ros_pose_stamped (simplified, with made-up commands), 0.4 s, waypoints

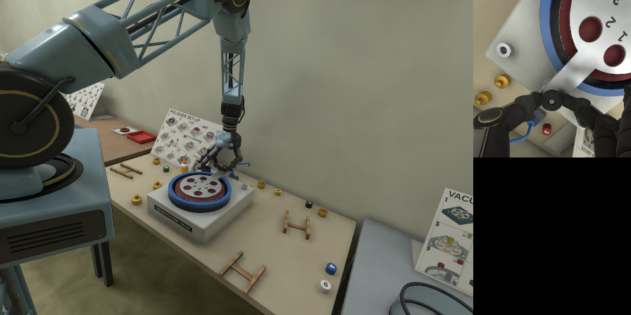R 662 356 150, 0 0 -100, -90 43 0, 26, tips 0 -27 175, 30 113 166, 0 23 177, -30 117 163. Base. Camera 162 -456 630, 52 75 -41, 85 -51 13
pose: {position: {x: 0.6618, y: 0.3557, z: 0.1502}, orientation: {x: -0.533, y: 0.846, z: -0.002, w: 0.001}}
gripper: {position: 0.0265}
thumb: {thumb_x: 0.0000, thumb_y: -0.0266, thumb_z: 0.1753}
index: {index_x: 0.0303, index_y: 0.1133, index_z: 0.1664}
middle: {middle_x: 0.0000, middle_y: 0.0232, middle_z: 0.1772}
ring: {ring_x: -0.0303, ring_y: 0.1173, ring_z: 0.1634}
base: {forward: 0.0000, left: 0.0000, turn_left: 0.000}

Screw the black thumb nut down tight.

pose: {position: {x: 0.6628, y: 0.3555, z: 0.1520}, orientation: {x: -0.120, y: 0.993, z: -0.004, w: 0.003}}
gripper: {position: 0.0116}
thumb: {thumb_x: 0.0000, thumb_y: -0.0067, thumb_z: 0.1679}
index: {index_x: 0.0303, index_y: 0.1076, index_z: 0.1702}
middle: {middle_x: 0.0000, middle_y: -0.0061, middle_z: 0.1653}
ring: {ring_x: -0.0303, ring_y: 0.1054, ring_z: 0.1712}
